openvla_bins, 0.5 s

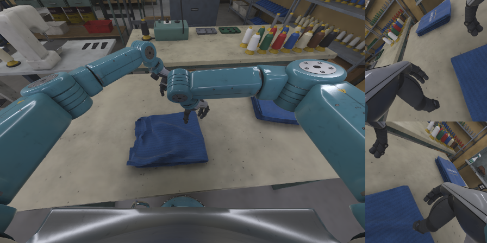R 47 -16 520, -12 64 76, 82 -37 44, 60, tips 15 10 125, 21 84 126, 4 84 125. L -67 -151 618, -12 64 76, -82 37 -44, 60, tips 15 -10 125, 21 -84 125, 4 -84 125. Base. Head 0 54. Camera 531, 0 -58 -81

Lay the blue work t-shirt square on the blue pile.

128 128 128 128 128 128 159 128 128 128 128 128 128 128 128 128 128 128 128 128 128 128 159 128 128 128 128 128 128 128 128 128 105 192 74 128 128
